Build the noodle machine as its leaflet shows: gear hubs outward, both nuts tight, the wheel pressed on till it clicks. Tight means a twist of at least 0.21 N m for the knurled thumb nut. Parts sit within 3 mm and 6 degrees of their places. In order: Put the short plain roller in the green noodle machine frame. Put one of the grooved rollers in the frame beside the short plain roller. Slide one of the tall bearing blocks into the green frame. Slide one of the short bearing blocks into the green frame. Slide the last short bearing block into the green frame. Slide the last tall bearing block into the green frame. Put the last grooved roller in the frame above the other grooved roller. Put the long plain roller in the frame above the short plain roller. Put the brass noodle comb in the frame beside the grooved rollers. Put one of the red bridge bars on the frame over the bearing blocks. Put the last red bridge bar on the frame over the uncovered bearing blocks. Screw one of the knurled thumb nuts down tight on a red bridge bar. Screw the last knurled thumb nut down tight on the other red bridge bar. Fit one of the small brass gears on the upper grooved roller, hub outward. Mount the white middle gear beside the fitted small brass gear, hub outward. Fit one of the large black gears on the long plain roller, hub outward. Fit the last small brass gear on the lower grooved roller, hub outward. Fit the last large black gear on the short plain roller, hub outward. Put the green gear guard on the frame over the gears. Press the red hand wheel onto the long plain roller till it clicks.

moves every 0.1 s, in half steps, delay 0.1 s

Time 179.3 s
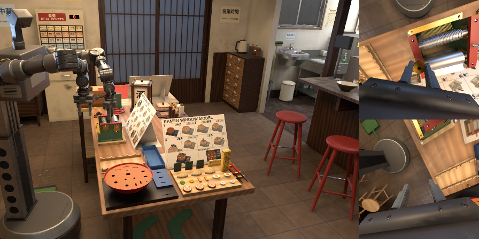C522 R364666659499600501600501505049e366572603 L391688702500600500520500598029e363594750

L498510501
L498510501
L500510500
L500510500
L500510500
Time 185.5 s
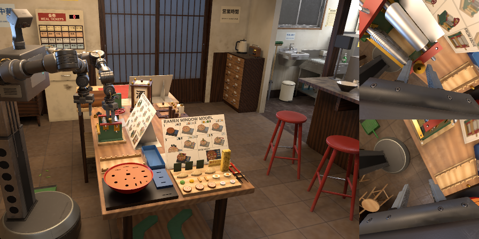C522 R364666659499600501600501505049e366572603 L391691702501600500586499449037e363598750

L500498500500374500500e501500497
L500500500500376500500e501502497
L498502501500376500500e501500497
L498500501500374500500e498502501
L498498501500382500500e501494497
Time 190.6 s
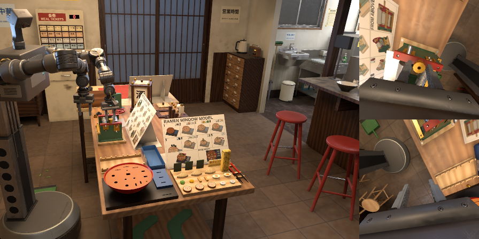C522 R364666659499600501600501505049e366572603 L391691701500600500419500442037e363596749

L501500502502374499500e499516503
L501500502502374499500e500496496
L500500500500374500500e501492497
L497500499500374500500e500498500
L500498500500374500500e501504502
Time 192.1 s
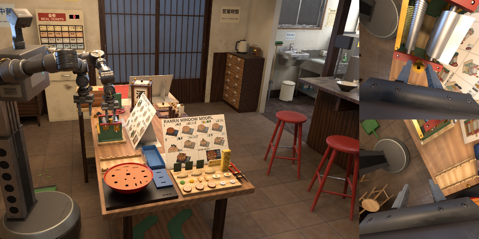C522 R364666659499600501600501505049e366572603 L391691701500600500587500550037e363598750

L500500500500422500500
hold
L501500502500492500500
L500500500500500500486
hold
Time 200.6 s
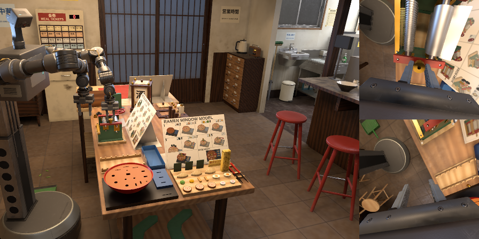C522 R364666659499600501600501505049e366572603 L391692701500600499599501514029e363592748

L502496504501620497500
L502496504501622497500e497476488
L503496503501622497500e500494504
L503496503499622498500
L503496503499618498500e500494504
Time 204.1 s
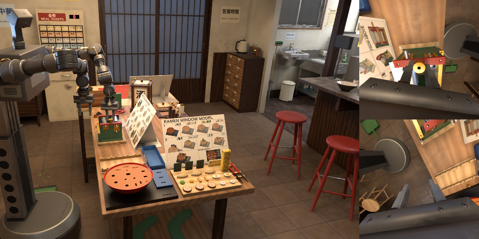C522 R364666659499600501600501505049e366572603 L391692701500600501400500501029e363588744

hold
L502496499498506501500
L502494499498510501500
L502494499498512501500
L502494499499512498500
L502494499499514498500
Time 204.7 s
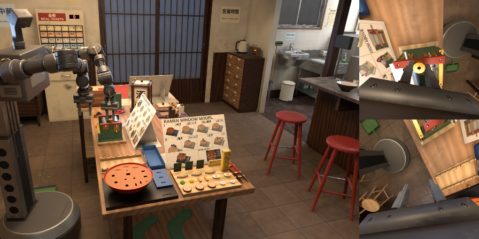C522 R364666659499600501600501505049e366572603 L391692701500600500400500506028e363587745

L503494501500512500500
L503494501500508500500
hold
hold
L500500500500500500500
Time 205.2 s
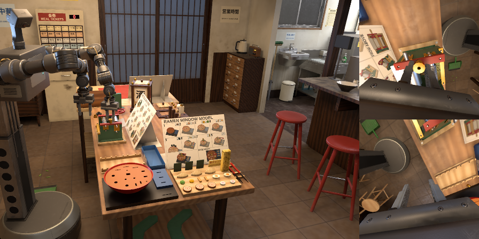C522 R364666659499600501600501505049e366572603 L391692701500600499401500513028e363587745

hold
hold
hold
L500500500500500500510
L500500500500500500508
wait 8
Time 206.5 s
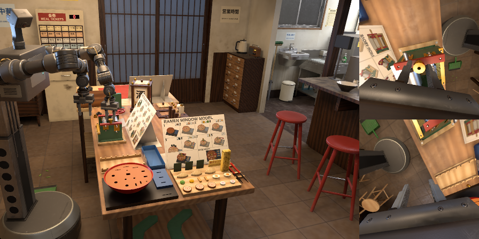C522 R364666659499600501600501505049e366572603 L391692701500600499401500513036e363587744

L497498499500502500500
hold
hold
L500500500
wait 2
L500480500
L503462501
L502450504499494498500
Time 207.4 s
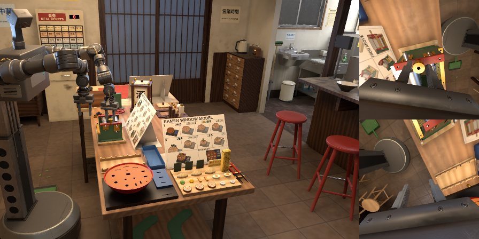C522 R364666659499600501600501505049e366572603 L391691701499600499401500514036e363586745

L499454507500484500511
L494452522500466500500
L492452538500450500500
L487458568502432499500
L483472589501420502500
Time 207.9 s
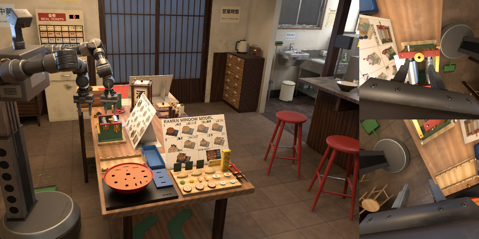C522 R364666659499600501600501505049e366572603 L390679705500600499400500494047e361578751

L482490607501412502500
L482506618501410502500
L480520623501410502500
L479530626500408500500e468522611
L479538626500408500500e463532609
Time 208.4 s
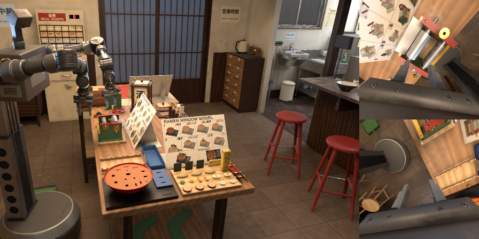C522 R364666659499600501600501505049e366572603 L386677730500600500428500430047e358580776

L479544626500408500500e459534599
L476552625501406502500e456544596
L474558621501408502500
L475562617502408499500
L474568610502408499500
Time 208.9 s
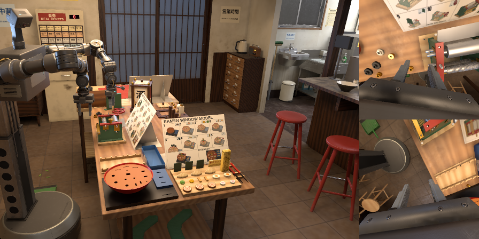C522 R364666659499600501600501505049e366572603 L381688760499600500498500400047e347589801

L470570601502408499500
L468572591500410500500
L468574580500410500500
L469574567500412500500
L471568551502420499500e471544523
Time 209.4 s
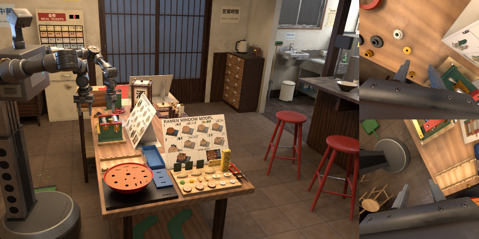C522 R364666659499600501600501505049e366572603 L374705783499600500567500426047e335602816

L473560535502430499500e475538517
L480548519500444500500e484530509
L484538509500456500500
L491530504500472500500
L496522500500484500500
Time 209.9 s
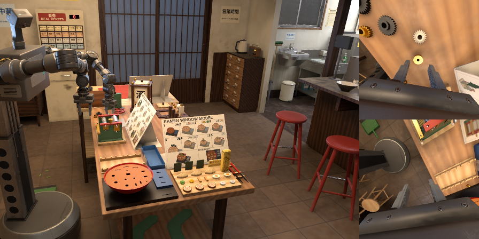C522 R364666659499600501600501505049e366572603 L368719792499600500596501473047e330611819

L499512498
hold
hold
hold
L500500500
hold
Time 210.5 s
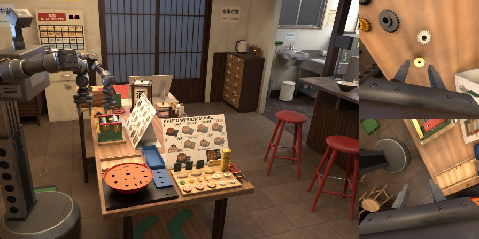C522 R364666659499600501600501505049e366572603 L368722792499600500598501480047e330614819

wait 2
L500516500501498497500
L500530500
L500540500
L503534501
L500522500
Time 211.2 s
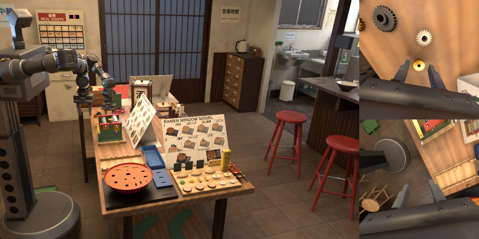C522 R364666659499600501600501505049e366572603 L368728792500600500598500480047e330617818

L500508500
hold
L498500501500500500460
L500500500500500500460
L500500500500500500460
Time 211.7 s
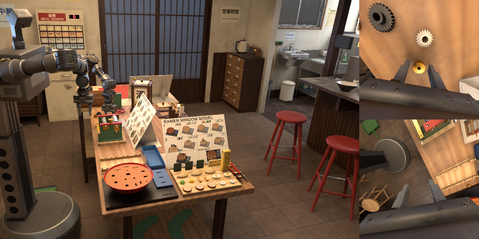C522 R364666659499600501600501505049e366572603 L368730792500600500598500480041e330618817

L500500500500500500466
hold
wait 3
L500484500
L501468497500498500500
L504450490500490500500
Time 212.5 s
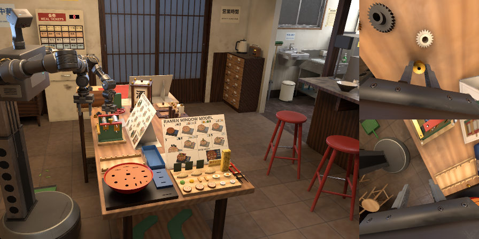C522 R364666659499600501600501505049e366572603 L368729792500600500598500480028e330618817

L505438481500480500500
L511428459500466500500
L516422435500452500500e526464485
L520420412500438500500
L519414399501426502500
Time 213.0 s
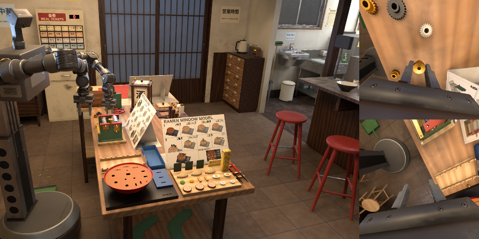C522 R363666659499600501600501505049e366572603 L370714785501600500600499501028e331611818

L516410392499416503500
L513408395498412501500e557442444
Re500500500 L512410398500412500500e557420435
Re500498500 L512414404500414500500e556408427
L513428410501420502500e548428428
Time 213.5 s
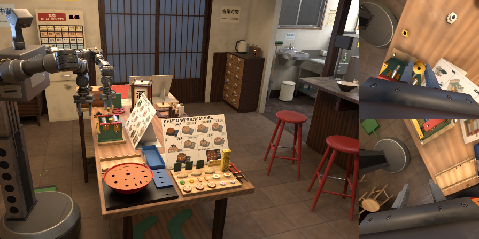C522 R364666659499600501600501505049e366572603 L374691758501600500572499569028e346595803

L516444420499428503500e539440432
L517466430498440501500e531462439
L518484445500450500500
L513506462500464500500
L509518479500474500500
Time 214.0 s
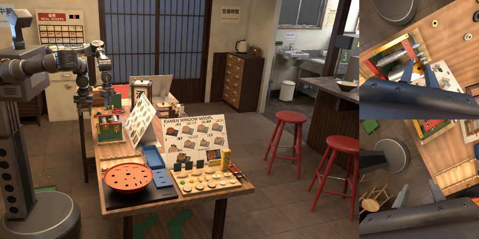C522 R364666659499600501600501505049e366572603 L377681742500600501531499595028e353587791

L505528491
L501528497
L499520498
hold
L500500500
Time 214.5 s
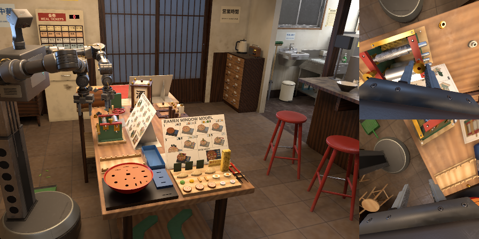C522 R364666659499600501600501505049e366572603 L379687739500600501520499598028e355592788

hold
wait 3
L500502500
L499506498500498500500
L497510499
L498512501
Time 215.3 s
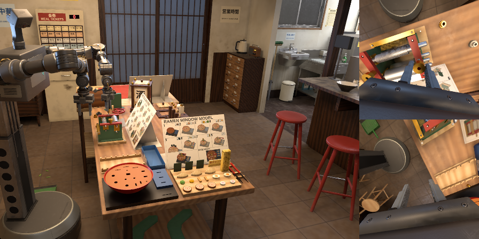C522 R364666659499600501600501505049e366572603 L379688739500600501520499598028e355592788

L498512501
L500512500
L500512500
L500512500
L500508500
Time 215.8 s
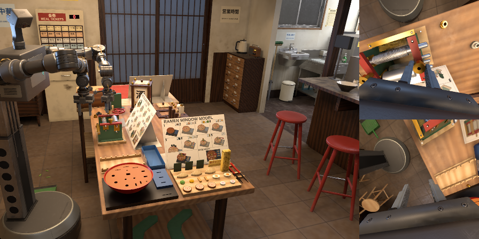C522 R364666659499600501600501505049e366572603 L379691739500600501519500598028e355595787

hold
L500498500
hold
hold
hold
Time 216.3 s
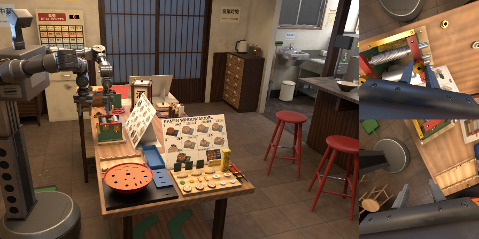C522 R364666659499600501600501505049e366572603 L379691739500600500519500598028e355595787

hold
hold
L500498500497546499500
L500498500497592499500
L500498500498622501500e502476495
L500498500500624500500
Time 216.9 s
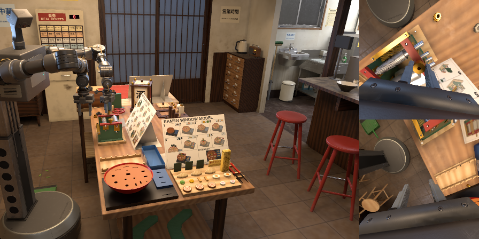C522 R364666659499600501600501505049e366572603 L379691739500600500563500578028e355593787

L500498500500624500500
L500498500500624500500
L500498500500626500500e502476490
L500498500500626500500
L500498500500626500500e503472486
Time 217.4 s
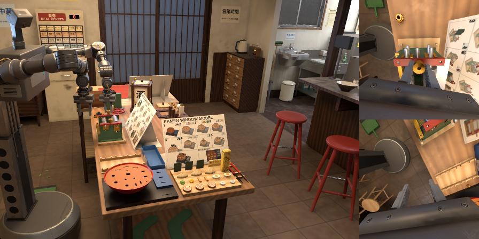C522 R364666659499600501600501505049e366572603 L379691739500600500600500496028e356589785

L498498501500624500500
L498498501500626500500e500488496
L498498501500626500500
L498498501500626500500e500500500
L498498501500624500500e501502497
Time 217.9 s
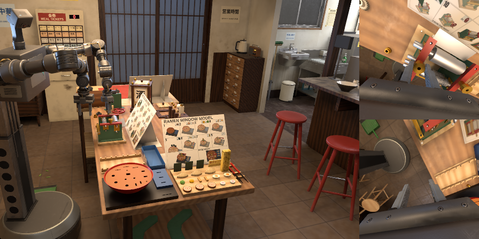C522 R364666659499600501600501505049e366572603 L379691739500600500547500412028e356585783

L498498501500626500500
L498498501500624500500e500500500
L498498501502624499500
L498498501500626500500e499502503
L498498501500626500500e500502500
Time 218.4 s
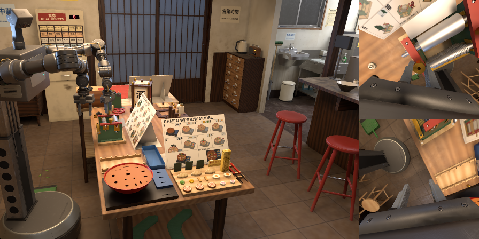C522 R364666659499600501600501505049e366572603 L379691739500600500448500415028e356585783

L498498501500624500500
L498498501500626500500e500502500
L498498501502626499500
L498498501500624500500e499502503
L498498501500624500500e499500503
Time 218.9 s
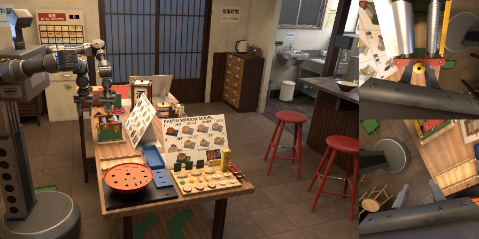C522 R364666659499600501600501505049e366572603 L379692739500600500401500513028e356585782

L500498500500624500500
L500498500500618500510
L500498500500580500508
L500498500500536500500
hold
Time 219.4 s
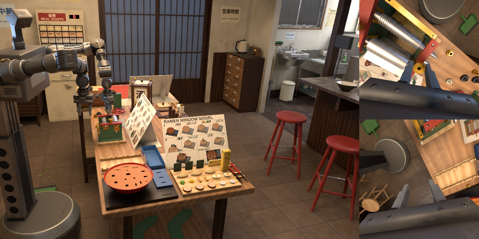C522 R364666659499600501600501505049e366572603 L379691739500600500437500577036e356583782

L498500501500492500500
L498500501500452500500
L498500501500410500500
L500500500500382500500
L500500500500374500500
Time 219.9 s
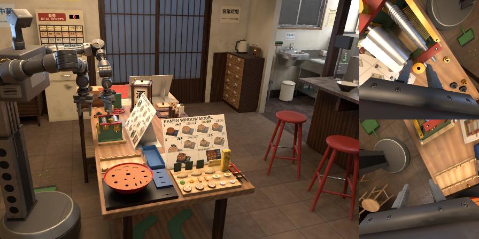C522 R364666659499600501600501505049e366572603 L378691739500600500413500550036e356585783

L500500500500374500500
L500500500500376500500e499516507
L500500500500374500500
L500500500502374499500
L498500501502374499500
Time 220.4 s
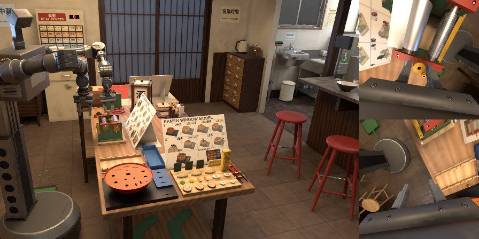C522 R364666659499600501600501505049e366572603 L379691739500600500414500449036e356590785

L500500500500374500500
L500500500500374500500
L500500500500374500500e499518507
L500498500500374500500
L500498500500374500500
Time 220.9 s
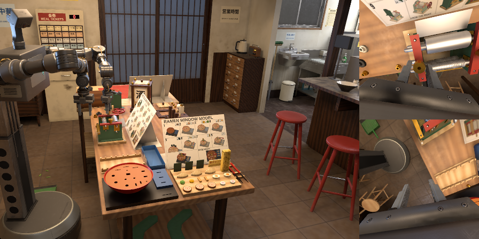C522 R364666659499600501600501505049e366572603 L379691739500600500501500400036e355596788

Re500500500 L498500501500376500500e499506503
Re500500500 L498500501500374500500e502496499
L499500498500374500500
L499500498500374500500e502502499
L500500500500374500500e502498499
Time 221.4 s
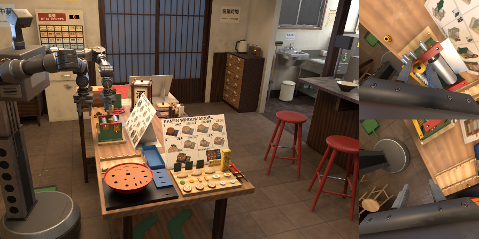C522 R364666659499600501600501505049e366572603 L379691739500600500587500451036e354597789

L500500500500374500500
Re499500498 L500500500500374500500e500502500
L500500500500374500500e500498500
L500498500500374500500
L498500501500382500500e499504503
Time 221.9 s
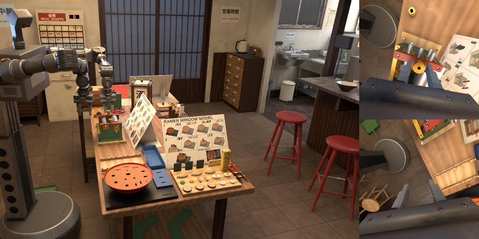C522 R364666659499600501600501505049e366572603 L379691739500600500586500551036e354597789

L500500500500420500500
L500500500500464500500
hold
L500500500500500500486
hold
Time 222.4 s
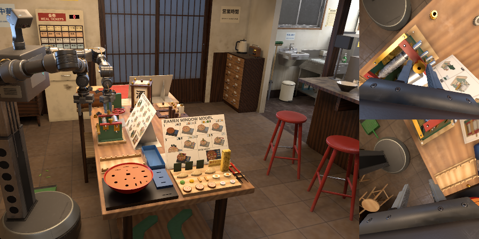C522 R364666659499600501600501505049e366572603 L379691739500600500554500584036e354598789

hold
hold
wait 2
L500500500500546500490e503488497
L500500500500594500500
L500500500501624502500
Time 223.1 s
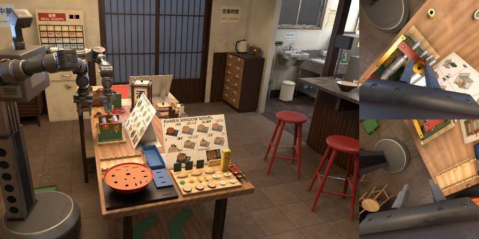C522 R364666659499600501600501505049e366572603 L379691739500600500568500573029e354598789

L500500500501626502500e505476491
L500500500500624500500
L500500500500624500500
L500500500500624500500e504478488
L498500501500626500500
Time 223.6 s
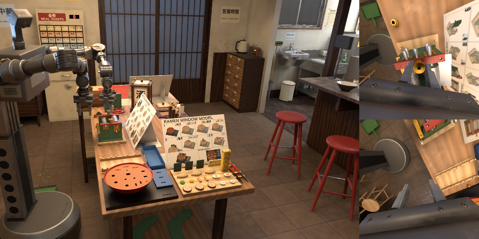C522 R364666659499600501600501505049e366572603 L379691739500600500597500478029e355593787

L498500501500626500500
L498500501500626500500e504474483
L498500501500624500500
L498500501500626500500
L498498501502626499500e502492490
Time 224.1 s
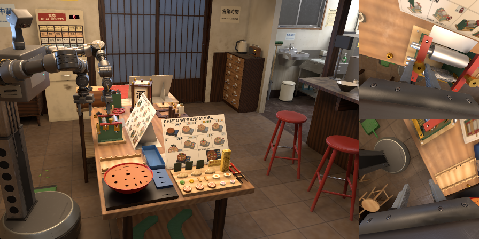C522 R364666659499600501600501505049e366572603 L379691739500600500520500402029e356586783

L498498501502626499500
L498498501500624500500
L498498501500626500500e500502500
L498498501500626500500
L498498501500626500500e499508507
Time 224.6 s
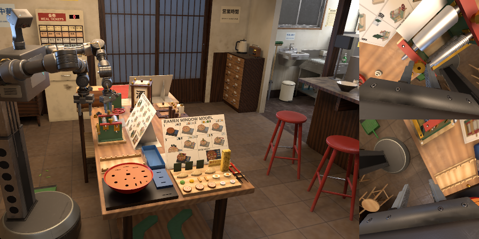C522 R364666659499600501600501505049e366572603 L379691739500600500432500426029e356584782

L498498501500624500500
L500498500500624500500
L500498500500626500500e500502500
L500498500500626500500
L500498500500626500500
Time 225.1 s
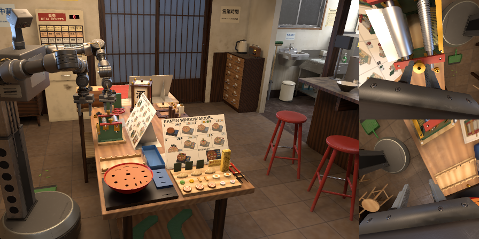C522 R364666659499600501600501505049e366572603 L379691739500600500405500531029e356585783

L498498501500618500510
L500498500500578500508
L500498500500534500500
L500500500500508500500
L500500500500494500500
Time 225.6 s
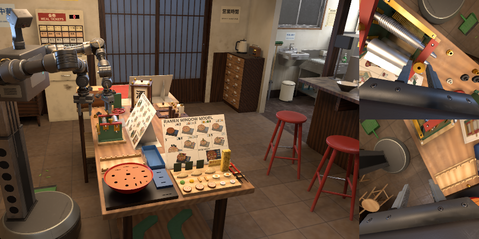C522 R364666659499600501600501505049e366572603 L379691739500600500436500577037e356582781

L500500500500454500500
L500500500500408500500
L498500501500380500500
L498500501500374500500
L500500500500374500500
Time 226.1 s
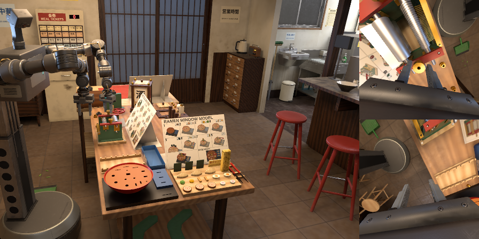C522 R364666659499600501600501505049e366572603 L379691739500600500404500529037e356585783

L500500500500374500500
L500500500500374500500e498518510
L500500500500374500500
L500500500502374499500
L500500500502374499500
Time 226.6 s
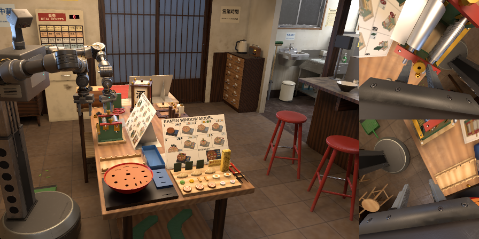C522 R364666659499600501600501505049e366572603 L379691739500600500428500431037e355591786

L500500500500376500500
L500500500500376500500e499518509
L500500500500376500500
L499500498500374500500
L497500499500374500500e498514505
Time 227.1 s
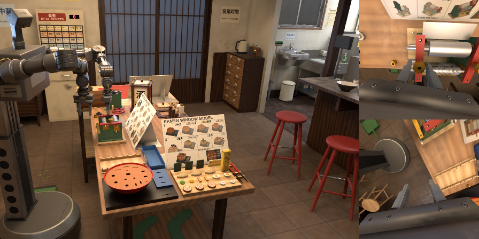C522 R364666659499600501600501505049e366572603 L379691739500600500533500406037e355597788

L499500498500374500500e502498499
L500500500500374500500
Re500498500 L500498500500374500500e500502500
Re500496500 L498498501500374500500e501494497
L500500500500376500500
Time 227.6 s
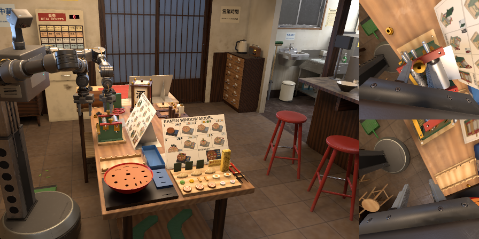C522 R364666659499600501600501505049e366572603 L379691739500600500596500472037e354598789

Re500500500 L500500500500374500500e500504500
L500500500500372500500e500498500
L500500500500374500500
L500500500500384500500
L500500500500420500500e499510503
